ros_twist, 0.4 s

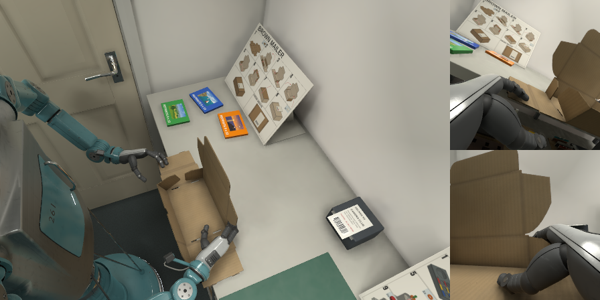R 492 -86 877, 37 79 -49, 87 -11 48, 61, tips 32 15 124, 21 94 125, 4 89 125. L 347 208 858, 35 -90 -27, -94 -33 -10, 74, tips 15 -8 125, 24 -89 125, 20 -107 124. Base. Camera 355 -442 1781, 24 56 -79, 93 -37 2

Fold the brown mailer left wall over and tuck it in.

right_twist: {linear: {x: 0.000, y: 0.000, z: 0.000}, angular: {x: 0.00, y: 0.00, z: 0.00}}
right_gripper: {position: 0.071}
right_thumb: {thumb_x: 0.000, thumb_y: 0.000, thumb_z: 0.000}
right_index: {index_x: 0.000, index_y: 0.000, index_z: 0.000}
right_middle: {middle_x: 0.000, middle_y: 0.000, middle_z: 0.000}
left_twist: {linear: {x: -0.042, y: 0.001, z: 0.002}, angular: {x: -0.15, y: -0.02, z: 0.00}}
left_gripper: {position: 0.054}
left_thumb: {thumb_x: 0.000, thumb_y: 0.000, thumb_z: 0.000}
left_index: {index_x: -0.007, index_y: 0.006, index_z: 0.000}
left_middle: {middle_x: -0.009, middle_y: 0.027, middle_z: -0.005}
cmd_vel: {linear: {x: 0.000, y: 0.000}, angular: {z: 0.000}}
